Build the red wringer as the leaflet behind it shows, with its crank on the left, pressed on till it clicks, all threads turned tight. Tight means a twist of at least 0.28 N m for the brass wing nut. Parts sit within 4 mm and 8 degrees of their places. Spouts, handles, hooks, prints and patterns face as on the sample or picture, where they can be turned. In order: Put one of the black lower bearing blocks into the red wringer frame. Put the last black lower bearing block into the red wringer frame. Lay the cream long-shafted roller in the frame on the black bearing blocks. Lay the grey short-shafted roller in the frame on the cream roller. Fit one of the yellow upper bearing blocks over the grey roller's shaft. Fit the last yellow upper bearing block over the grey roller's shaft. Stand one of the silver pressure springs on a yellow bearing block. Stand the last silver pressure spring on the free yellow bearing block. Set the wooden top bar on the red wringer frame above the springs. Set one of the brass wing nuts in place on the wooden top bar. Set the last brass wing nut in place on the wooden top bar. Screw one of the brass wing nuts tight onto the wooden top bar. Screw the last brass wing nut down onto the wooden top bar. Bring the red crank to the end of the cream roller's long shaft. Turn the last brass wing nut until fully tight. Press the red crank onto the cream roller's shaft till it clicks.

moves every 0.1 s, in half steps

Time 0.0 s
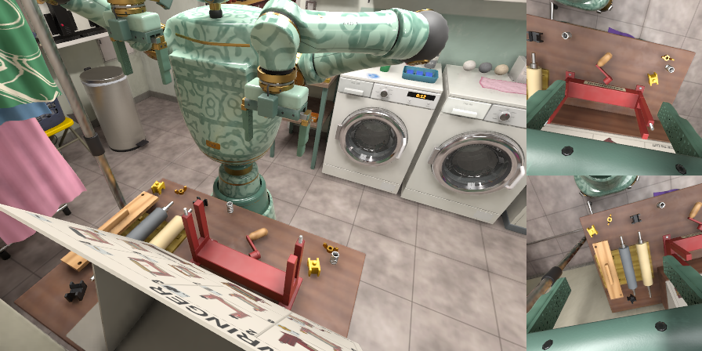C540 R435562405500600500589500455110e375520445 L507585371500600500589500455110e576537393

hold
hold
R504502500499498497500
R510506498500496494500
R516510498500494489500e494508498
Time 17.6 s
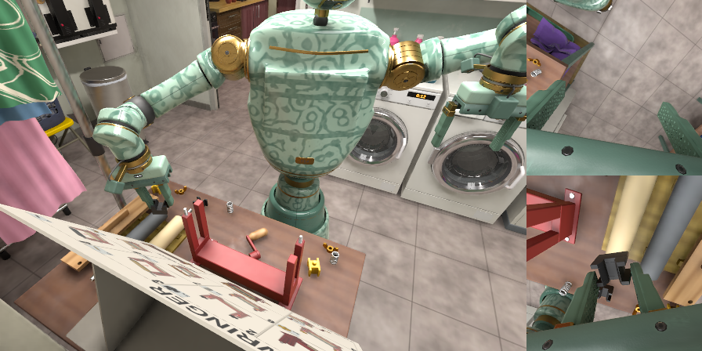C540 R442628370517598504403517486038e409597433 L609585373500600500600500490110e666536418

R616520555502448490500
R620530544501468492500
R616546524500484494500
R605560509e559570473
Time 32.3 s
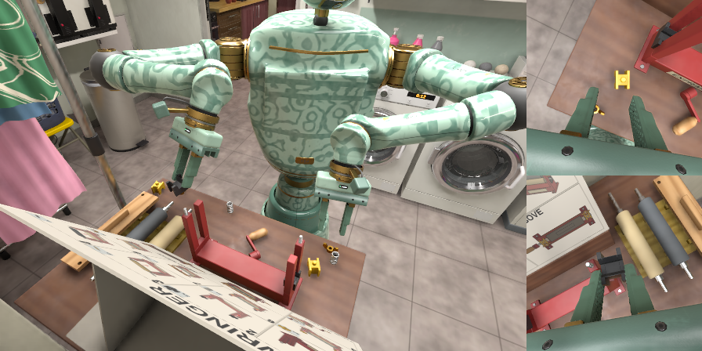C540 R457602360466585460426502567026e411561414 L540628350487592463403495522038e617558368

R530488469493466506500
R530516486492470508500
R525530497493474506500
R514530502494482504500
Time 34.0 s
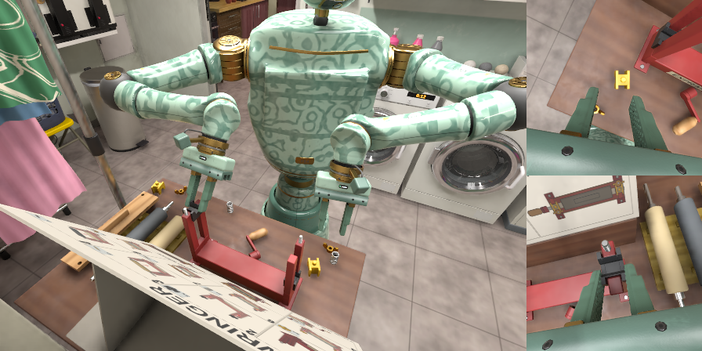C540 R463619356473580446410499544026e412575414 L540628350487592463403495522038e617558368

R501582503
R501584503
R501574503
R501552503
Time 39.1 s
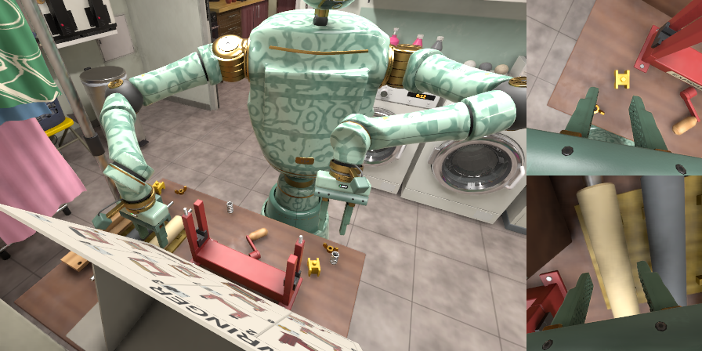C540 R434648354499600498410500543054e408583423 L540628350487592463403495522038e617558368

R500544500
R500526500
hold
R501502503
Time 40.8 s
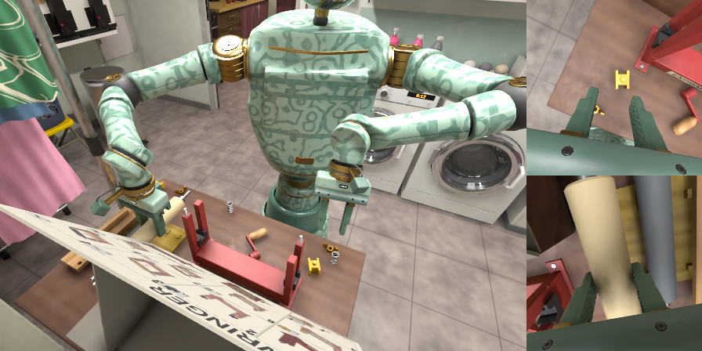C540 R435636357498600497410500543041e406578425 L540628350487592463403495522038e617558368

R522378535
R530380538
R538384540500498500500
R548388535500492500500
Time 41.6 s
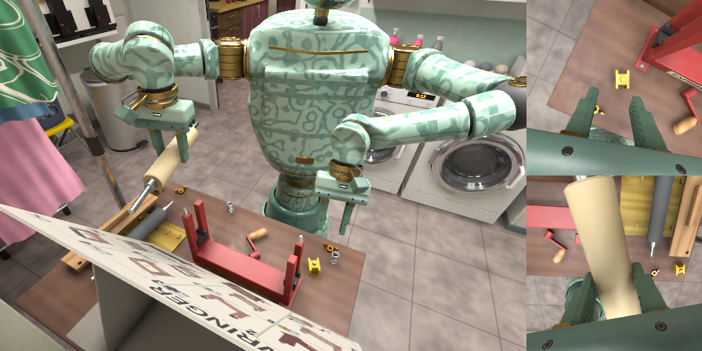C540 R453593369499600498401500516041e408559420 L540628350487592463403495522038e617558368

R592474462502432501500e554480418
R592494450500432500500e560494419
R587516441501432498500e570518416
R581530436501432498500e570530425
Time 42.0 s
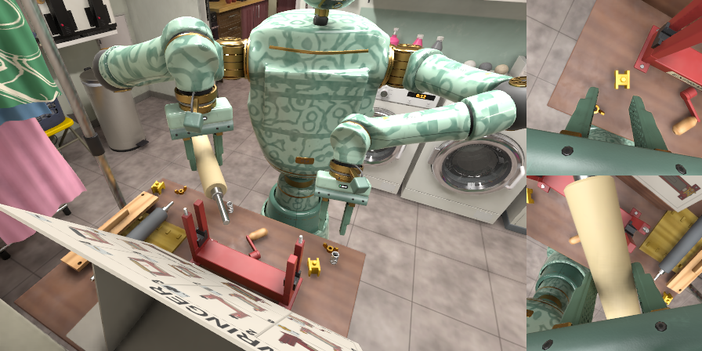C540 R475590358499600499409499458041e421558401 L540628350487592463403495522038e617558368

R571544434501430498500e567540437
R563554437500432500500
R550558447500438500500
R537556459498448499500
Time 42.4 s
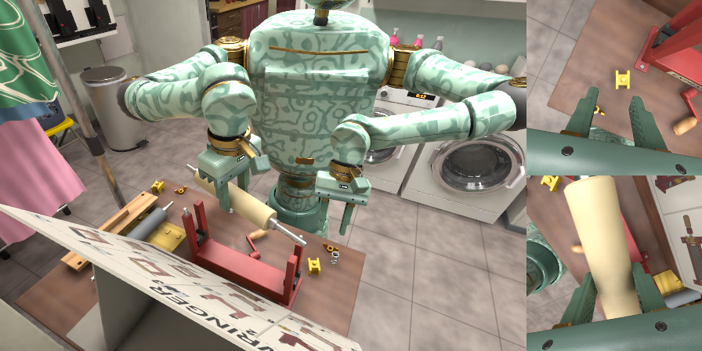C540 R488600345499600501437500422041e436569389 L540628350487592463403495522038e617558368

R521544476498466499500
R506530490498482499500 L499498502
R502514496
hold
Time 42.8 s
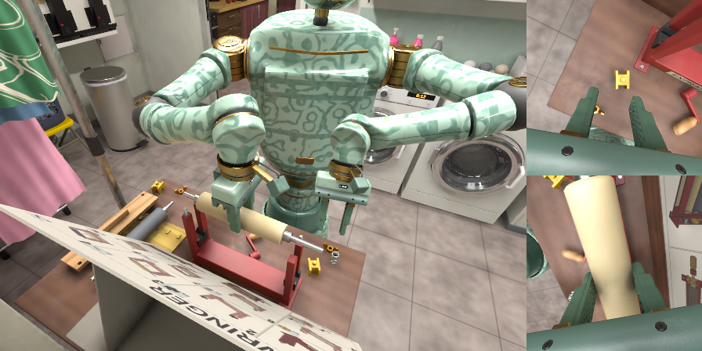C540 R492610340500600500457500410041e441578387 L540628350487592463403495522038e617558368

hold
hold
hold
R497510503501500498500
R496524505499500497500
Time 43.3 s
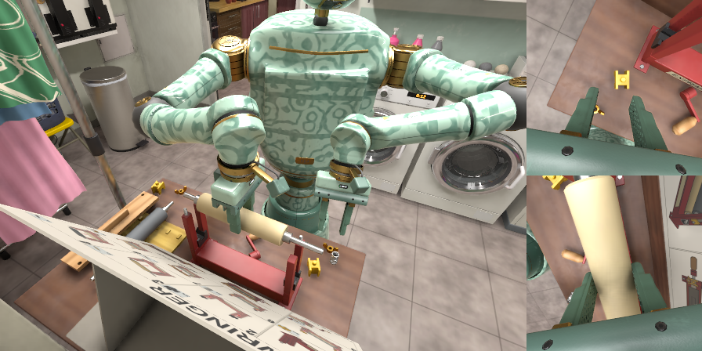C540 R492610340500600500456500410041e440579387 L540628350487592463403495522038e617558368

R496530505499500497500
R497528503499500497500
R499530502
R501538503
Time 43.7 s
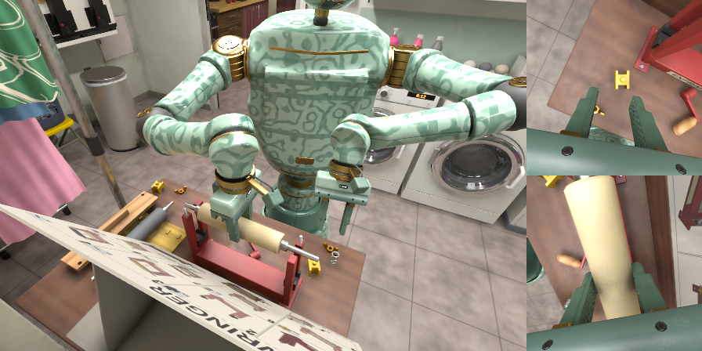C540 R491619341502600499456500410041e440586390 L540628350487592463403495522038e617558368

R501556503
R499574502
R499570502
R501554503
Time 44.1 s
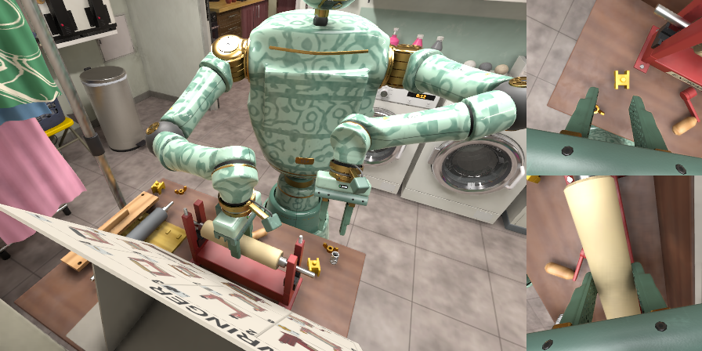C540 R491634341502600499456501410041e442597393 L540628350487592463403495522038e617558368

R501536503
R501526503
R499518502e508520508
R499514502
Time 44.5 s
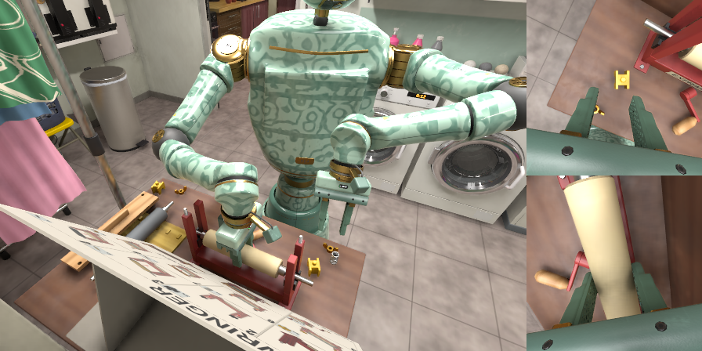C540 R491641341502600499457500410041e444602395 L540628350487592463403495522038e617558368

R498508504
hold
hold
hold
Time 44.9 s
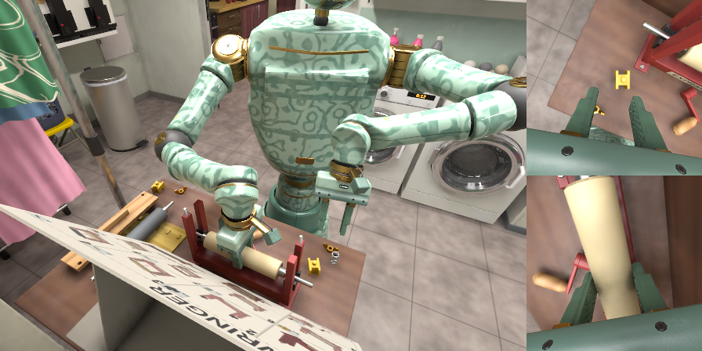C540 R491642341502600499457500410041e444603396 L540628350487592463403495522038e617558368

R499500502500500500510
hold
hold
hold
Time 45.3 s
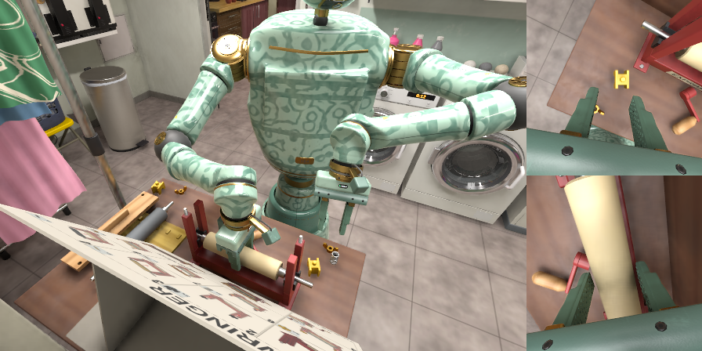C540 R491642341502600499457500410051e444604396 L540628350487592463403495522038e617558368

R499490502
R499474502
R495450502500502500500
R488420504500506500500
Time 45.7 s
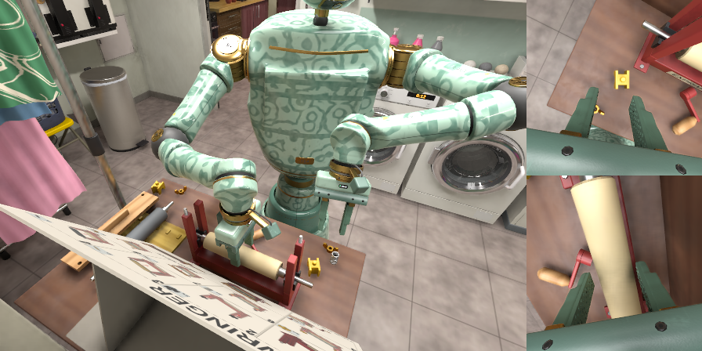C540 R491637341502600499457500410051e442600394 L540628350487592463403495522038e617558368

R474400506500518500500
R454396511502538501500
R430404516502552501500
R410420523502558501500
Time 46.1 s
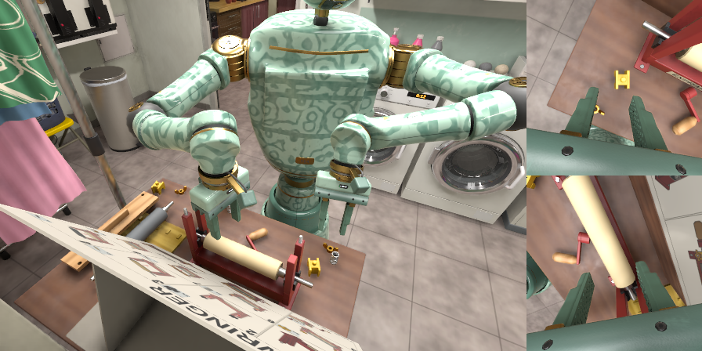C540 R481615343502600498435500424051e431582394 L540628350487592463403495522038e617558368

R393442529502560501500
R382464533502560501500
R378484538502558501500
R377498540502558501500
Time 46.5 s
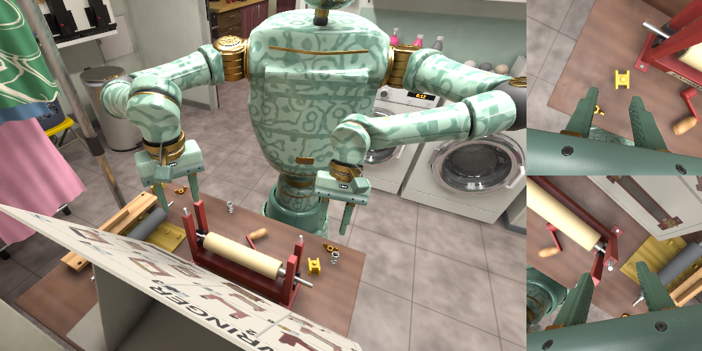C540 R456607350501600498409500459051e415572408 L540628350487592463403495522038e617558368

R379514541502558501500
R382528539499558502500
R393544538499556502500
R407564535500554500500
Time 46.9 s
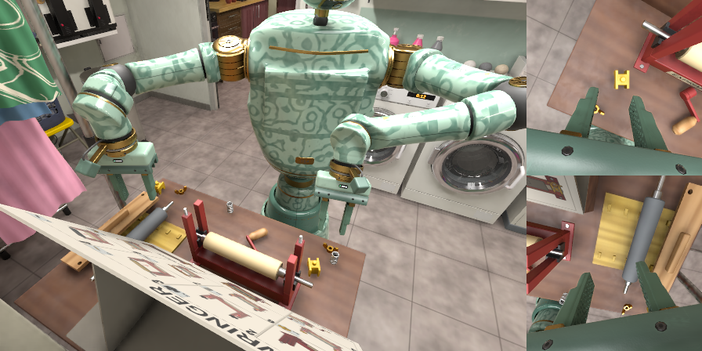C540 R430613359500600498400500503051e405572427 L540628350487592463403495522038e617558368

R431576525499550502500
R454582518499546502500
R475572509499536502500
R490550504499524502500
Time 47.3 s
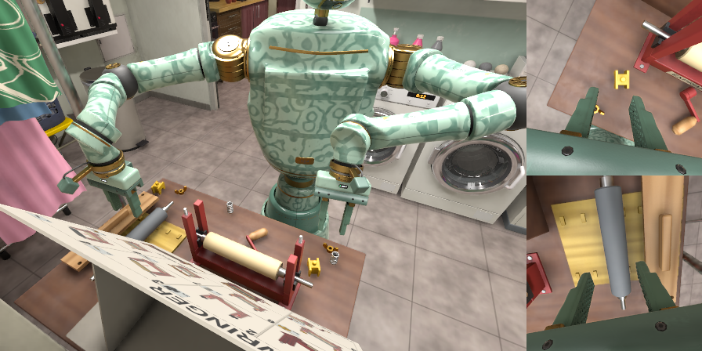C540 R419630363499600498407500536051e403576435 L540628350487592463403495522038e617558368

R497528501500512500500
R500510500500504500500
hold
hold
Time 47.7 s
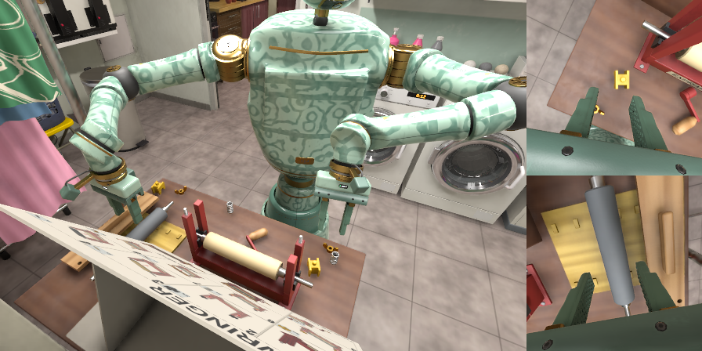C540 R419634363499600498409500542051e403577435 L540628350487592463403495522038e617558368

R501498503
hold
hold
hold
R500510500
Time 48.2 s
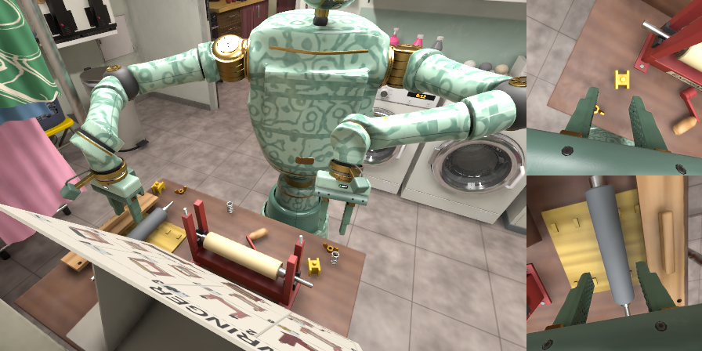C540 R419634363499600498409500542051e403577435 L540628350487592463403495522038e617558368

R500524500500502500500
R500546500
R501566498
R501570498
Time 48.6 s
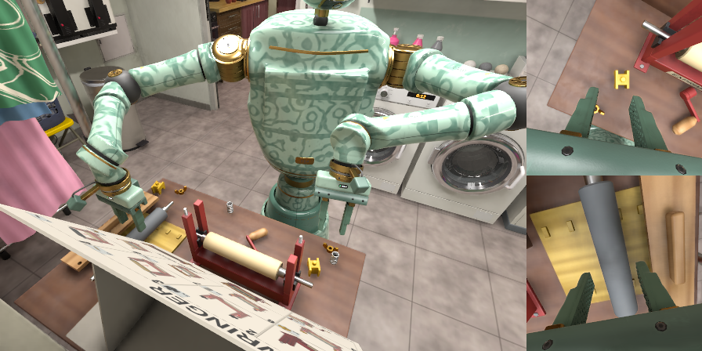C540 R419642363499600499409500543051e404580434 L540628350487592463403495522038e617558368

R500562500
R502544501
R499528502
hold
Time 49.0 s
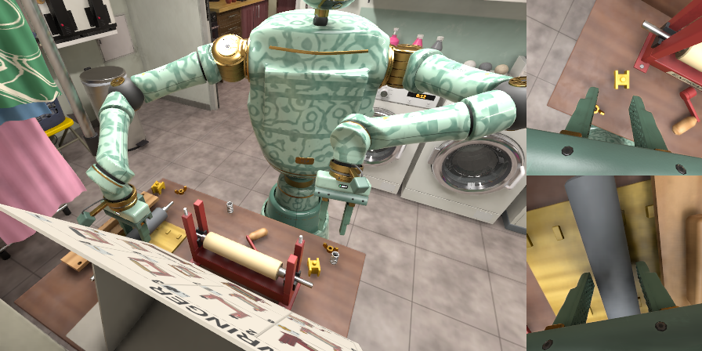C540 R419654363499600499409500542051e405584433 L540628350487592463403495522038e617558368

R500502500
hold
hold
R502498501500502500460
R502498501500502500460
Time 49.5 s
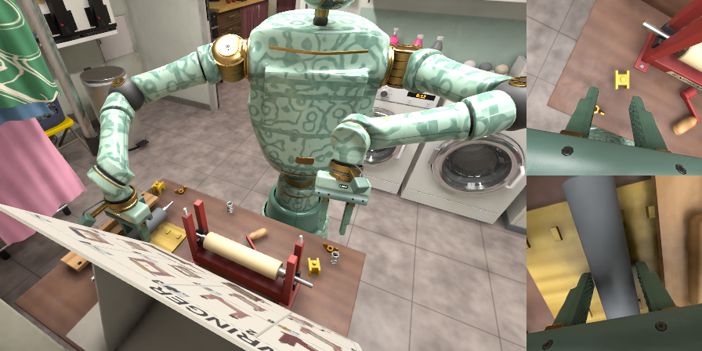C540 R419655362499600498410500543042e405585433 L540628350487592463403495522038e617558368

R500498500500500500460
R500498500500500500490
R502496501500500500490
R502482501500500500490
R504462502
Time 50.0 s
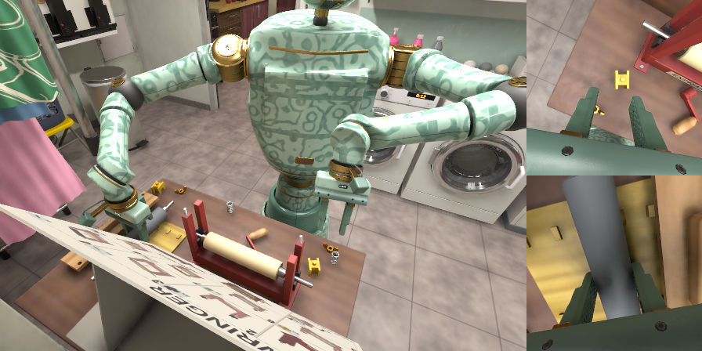C540 R419655363499600499410500543041e405584433 L540628350487592463403495522038e617558368

R514428502
R528400501498504499500
R543388501500530500500
R558388501501556498500
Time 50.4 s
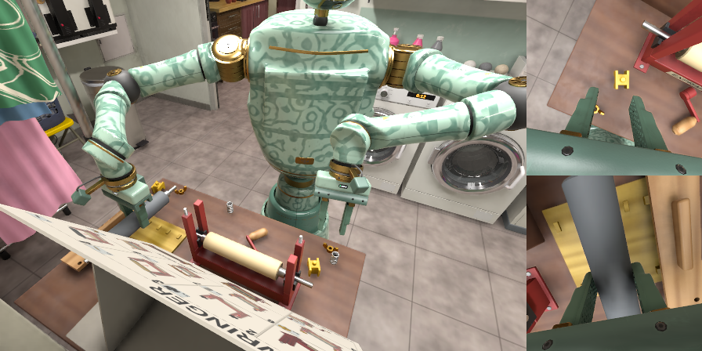C540 R424635363499600498414500552041e403578433 L540628350487592463403495522038e617558368

R574392494501568498500
R584400492501572498500
R592408487501574498500
R598416483501572498500
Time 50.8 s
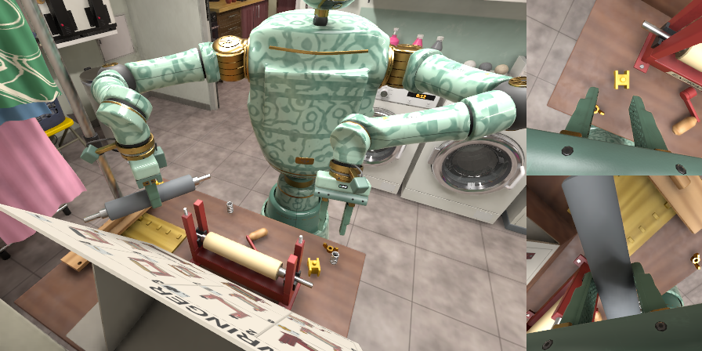C540 R442614361500600499453501588041e406571424 L540628350487592463403495522038e617558368

R603426476500572500500
R610436470500574500500
R615450463501572498500
R615464457501570498500
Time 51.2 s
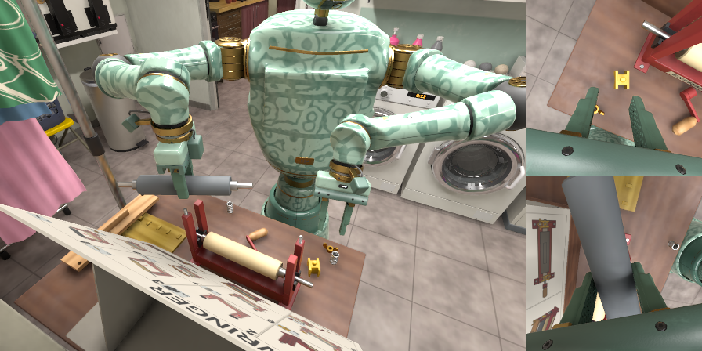C540 R465601354500600500507500600041e416560406 L540628350487592463403495522038e617558368

R611486451500564500500
R601506451500550500500
R580528458499528497500
R557542467499510497500
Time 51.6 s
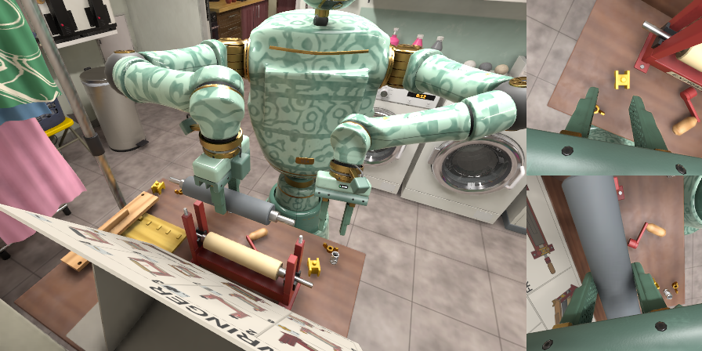C540 R486602343500600501543500590041e433556392 L540628350487592463403495522038e617558368

R529540482
R511530494
R504516500
hold
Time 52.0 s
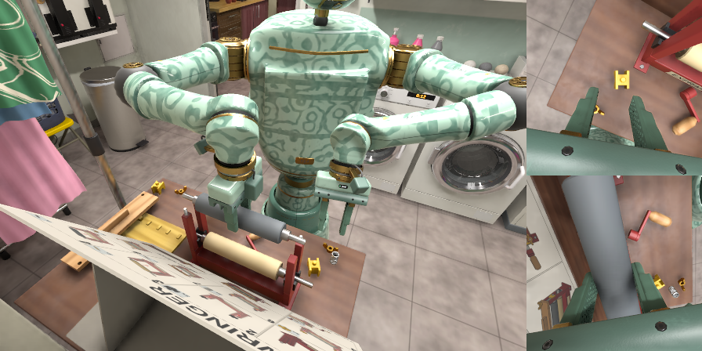C540 R490610341500600501544499590041e436561389 L540628350487592463403495522038e617558368

hold
hold
hold
R497510501499500502500
R497524501
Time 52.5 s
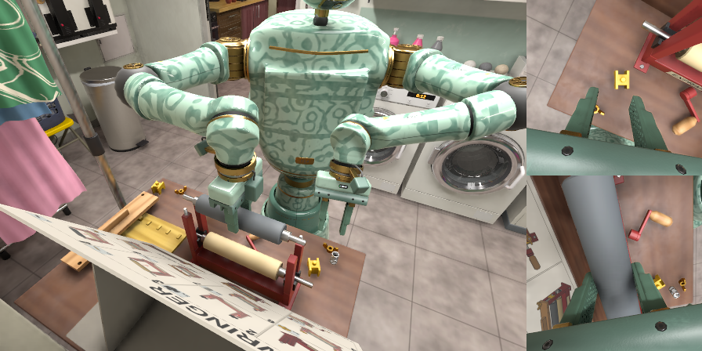C540 R490611341500600500544500590041e436561389 L540628350487592463403495522038e617558368

R499528502
R499528502
R501530503
R501536503
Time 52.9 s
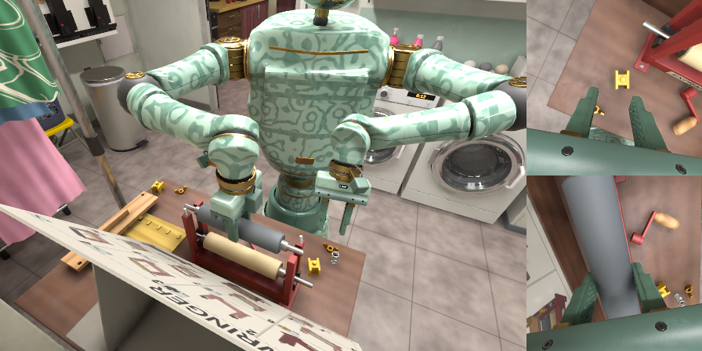C540 R490617341499600500544500590041e436566389 L540628350487592463403495522038e617558368

R499548502
R499558502
R499546502
R501526503
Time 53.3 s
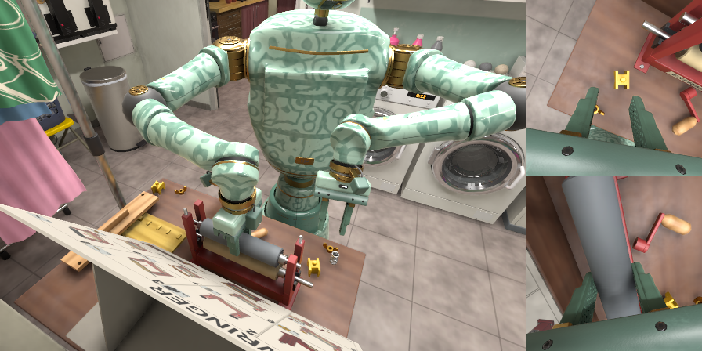C540 R490630341499600500543500590041e436573389 L540628350487592463403495522038e617558368

R501508503
hold
R499498502500500500500
hold
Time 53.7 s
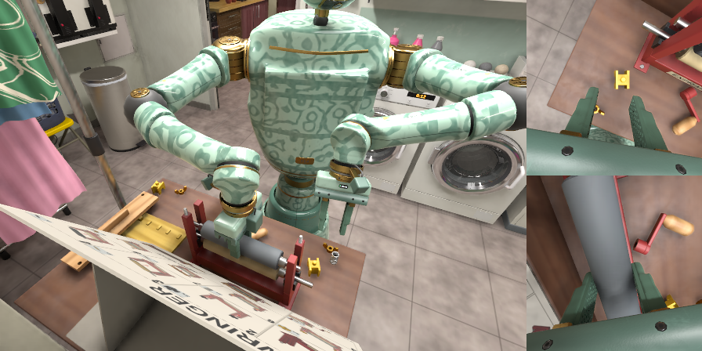C540 R490632341499600501544500590041e437574389 L540628350487592463403495522038e617558368

hold
hold
R501500503500500500519
hold
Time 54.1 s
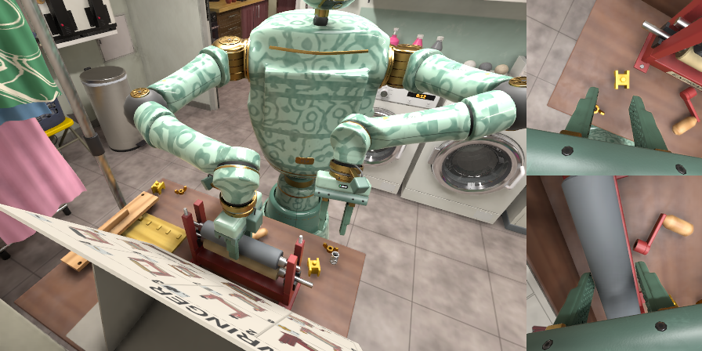C540 R490632341499600501544500590060e437574389 L540628350487592463403495522038e617558368

R500500500
hold
hold
R499486502 L496502498504498500500
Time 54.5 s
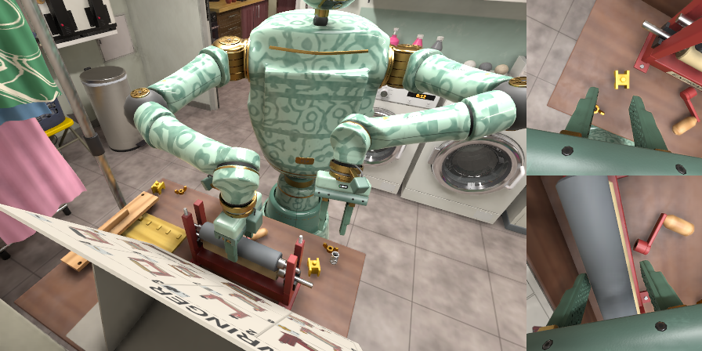C540 R490632341499600501544500590060e437574389 L540628350487592464403495522038e617558368

R499470502 L492508494512494498500
R491446505500494500500 L484520487524488495500
R481422509500486500500 L476530479535482493511
R464412520500472500500 L472532478538480492500
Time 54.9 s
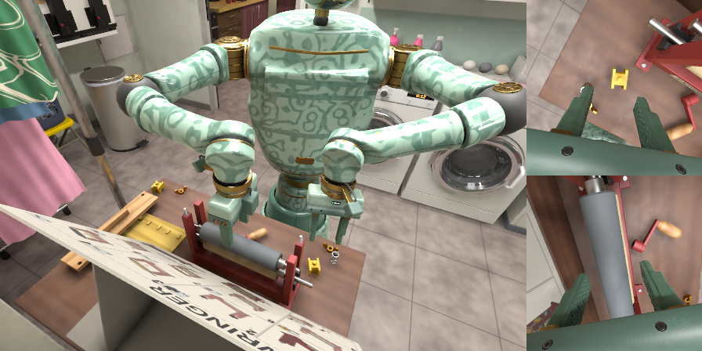C540 R487618342499600500536500593060e434567390 L536634347494598483401496511049e610560366

R446418530500458500500 L477532482535482493500
R427434545501448498500 L485526489526486494500
R413452559501444498500 L493518497515490495500
R405470571502442501500 L496508500
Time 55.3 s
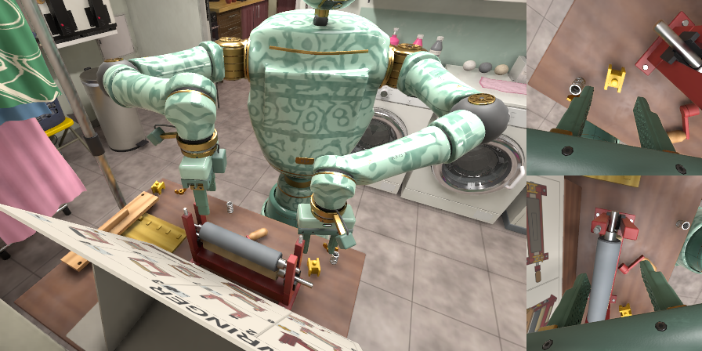C540 R470605353500600499498501600060e421562401 L533639344500600500400500501049e601565365

R403488577502440501500 L500502500502498501500
R406502580502442501500 L502498501500500500500
R409512583502442501488
R412522587502442501500
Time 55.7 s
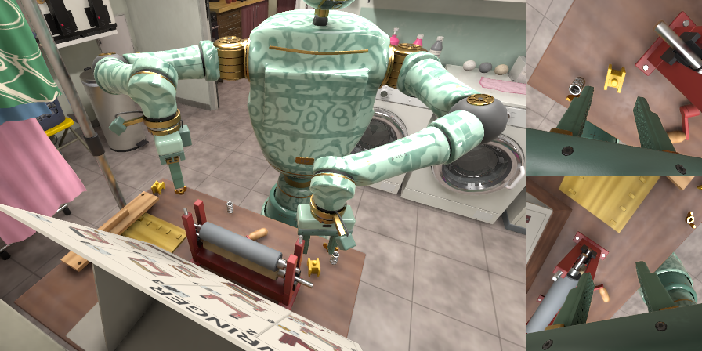C540 R453606368500600499460501592051e406565423 L533639344500600500400500501049e600565365

R413528589502442501500
R418532592500440500500
R423538591500440500500
R425542590502442501500
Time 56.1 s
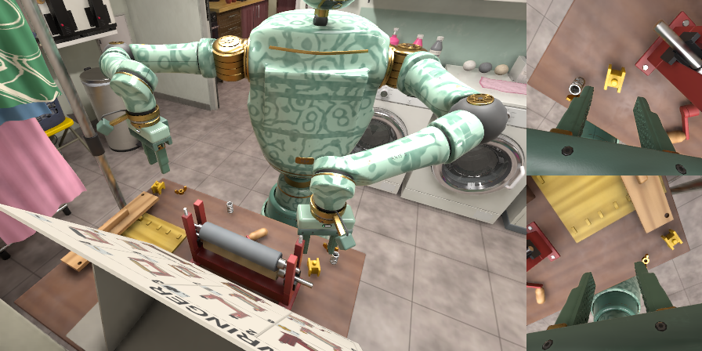C540 R433614390500600499421501561048e399566451 L533639344500600500400500501049e600565365

R428548589502442501500
R434556590500442500500 L500500500
R440562586500442500500
R454566570500460500500
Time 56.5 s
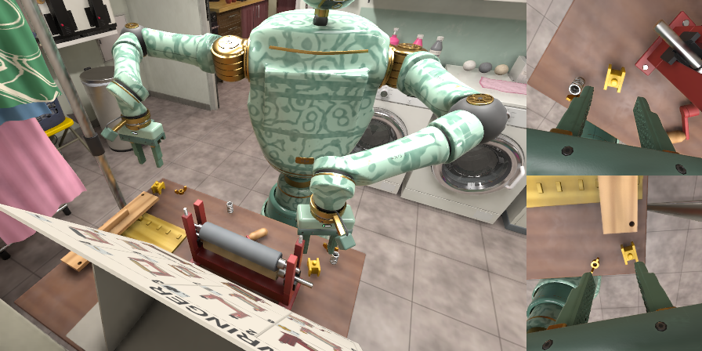C540 R420626407501600499404501528048e403559477 L533639344500600500400500501049e600565365

R468568552e515502547
R480556533
R492536514
R498518504
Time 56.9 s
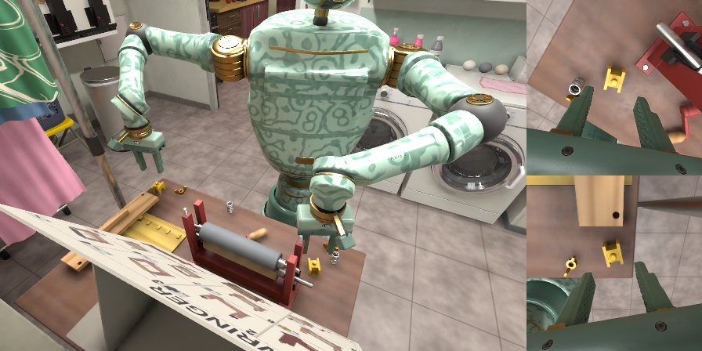C540 R415639415501600499402501521048e405560483 L533639344500600500400500501049e600565365

hold
hold
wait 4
L503500499
hold
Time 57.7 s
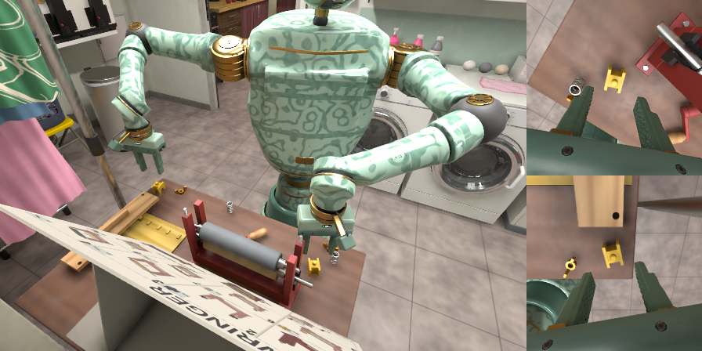C540 R415639415501600499402501521048e404560483 L533639344500600500400500501049e600565365

hold
hold
R500514500 L499514502
R503532499 L499530502
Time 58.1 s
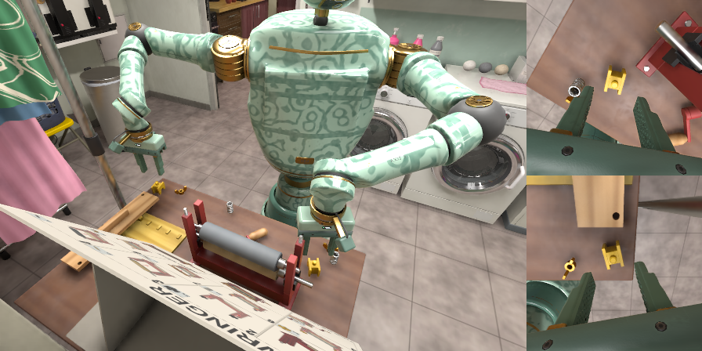C540 R415640415501600499402501521048e404560482 L533640344500600500400500501049e600566365

R503552499 L500552500
R501564498 L500564500e490536502
R500552500500502500500 L499554502
R501532503 L500532500
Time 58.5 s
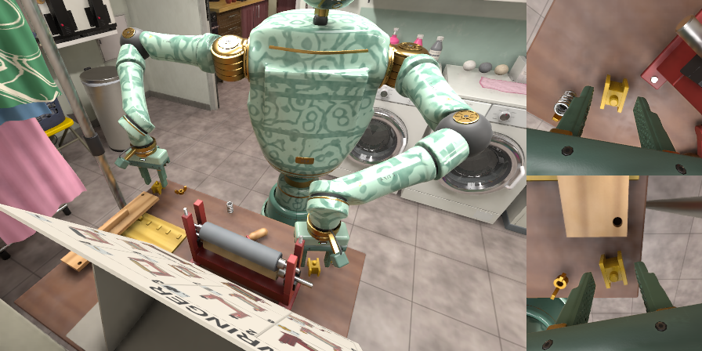C540 R415653414501600500402501522048e402562477 L533653344500600500400500501049e598573365

R501516503 L502514501
L501504503
hold
hold
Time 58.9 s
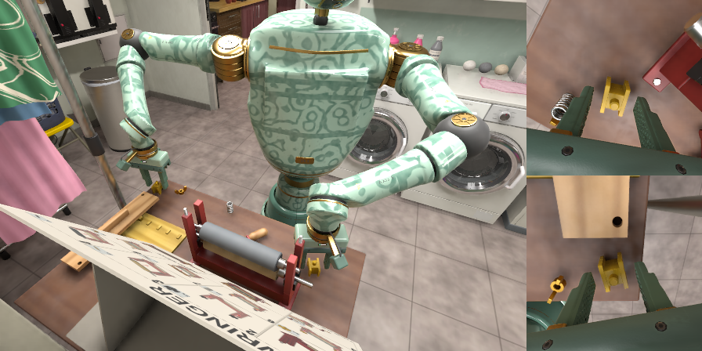C540 R415655414501600500402501522048e402562476 L533654344500600500400500501049e598574365

R500498500500500500460 L500498500500500500460
R500498500500500500460 L500498500500500500460
R502498501500500500460 L500498500500500500466
R502500501500500500490
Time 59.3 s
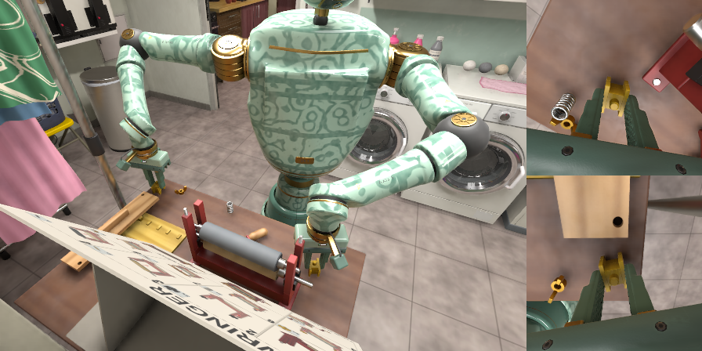C540 R415654414501600500402501522025e402562476 L533654344500600500400500500025e598574365

R500498500500500500490 L500496500
R503484497500500500490 L501484503
R508468490 L500466504
R521446470 L503436508500506500500
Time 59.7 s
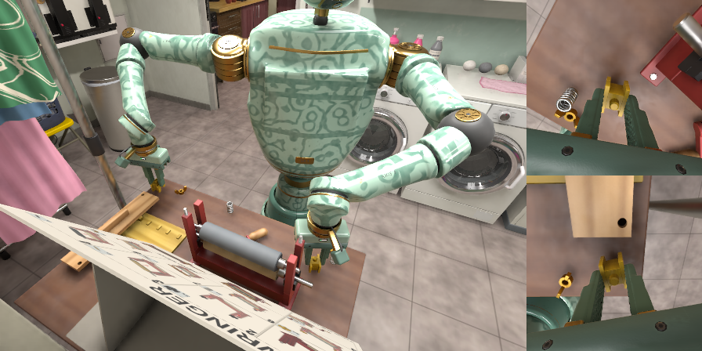C540 R417650412501600500402501522025e402562476 L533649345500600500400500501025e599572365

R536430450 L504408510500514500500
R549422434500502500500 L501388507502522501500
R556422424500506500500 L497378503503528499500
R560424419500508500500 L486378492501532498500e489428506
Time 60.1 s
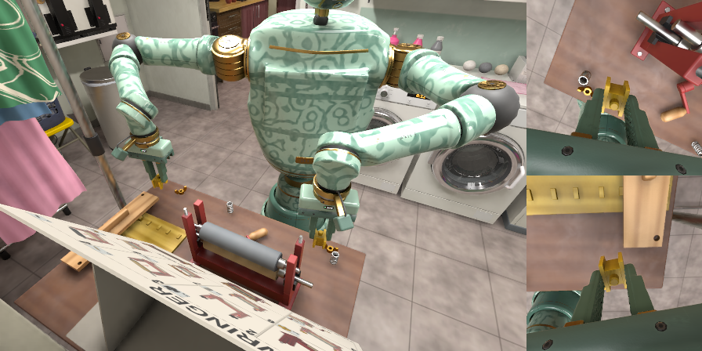C540 R427632397500600499403501525025e400564466 L533624346499600500402500519025e602559365

R563426418500510500500 L476384479500532500500
R564426419500510500500 L467404465500528500500
R564426419500510500500 L457428452500526500500
R566426419500510500500e520490385 L451454441500520500500
